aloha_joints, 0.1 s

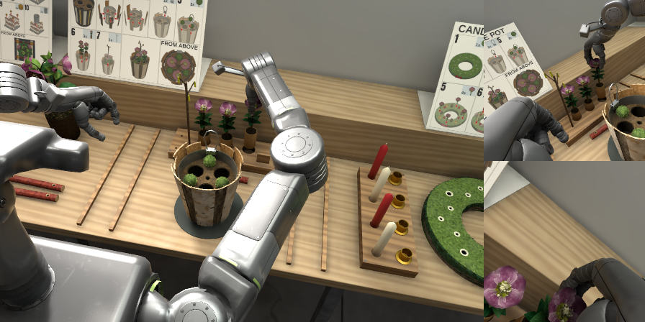R joints 105 23 -109 52 90 -54 32, 704 -207 1071, 0 0 -100, 100 0 0, 30, tips 15 25 123, 24 70 125, 6 70 124, -10 41 58, -22 41 53. L joints 85 50 -56 125 75 -75 63, 419 87 1177, 4 -39 -92, -95 28 -16, 22, tips 15 -21 124, 15 -72 125, 6 -43 74, -10 -41 66, -21 -39 59. Torso joints 328. Base. Camera -194 -288 1796, 68 8 -73, 17 -98 6
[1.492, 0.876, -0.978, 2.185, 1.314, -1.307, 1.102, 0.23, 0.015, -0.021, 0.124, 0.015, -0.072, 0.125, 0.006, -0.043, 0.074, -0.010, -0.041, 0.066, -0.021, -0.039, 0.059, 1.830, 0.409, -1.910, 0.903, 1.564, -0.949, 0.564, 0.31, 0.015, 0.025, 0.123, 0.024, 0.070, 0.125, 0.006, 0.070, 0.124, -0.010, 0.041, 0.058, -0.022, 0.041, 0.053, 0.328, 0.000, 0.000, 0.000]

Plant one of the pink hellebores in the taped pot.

[1.491, 0.876, -0.978, 2.185, 1.314, -1.307, 1.102, 0.23, 0.015, -0.021, 0.124, 0.015, -0.073, 0.125, 0.006, -0.043, 0.074, -0.010, -0.041, 0.066, -0.021, -0.039, 0.059, 1.849, 0.419, -1.904, 0.922, 1.563, -0.969, 0.570, 0.16, 0.015, 0.029, 0.123, 0.023, 0.067, 0.125, 0.006, 0.069, 0.124, -0.010, 0.042, 0.057, -0.021, 0.041, 0.053, 0.328, 0.000, 0.000, 0.000]
